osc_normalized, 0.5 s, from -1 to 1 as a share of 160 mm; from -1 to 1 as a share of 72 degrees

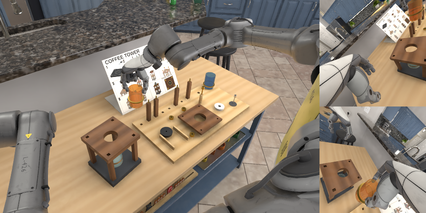R 647 -65 321, 0 -1 -100, 93 37 -1, 32, tips 13 15 134, 16 78 135, 7 48 68, -12 46 60. L 726 287 262, 0 0 -100, -77 63 0, 60, tips 12 -13 134, 26 -89 135, 7 -89 135, -11 -44 71. Base. Camera 186 463 836, 42 -64 -65, -83 -56 2

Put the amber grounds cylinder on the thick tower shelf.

[0.065, 0.674, 0.016, 0.001, 0.000, 0.182, 0.68, 0.000, 0.000, 0.000, 0.000, 0.000, 0.000, 0.000, 0.000, 0.000, 0.000, 0.000, 0.000, 0.000, 0.005, -0.001, 0.000, 0.000, 0.000, -0.16, 0.000, 0.000, 0.000, 0.000, 0.000, 0.000, 0.000, 0.000, 0.000, 0.000, 0.000, 0.000, 0.000, 0.000, 0.000]
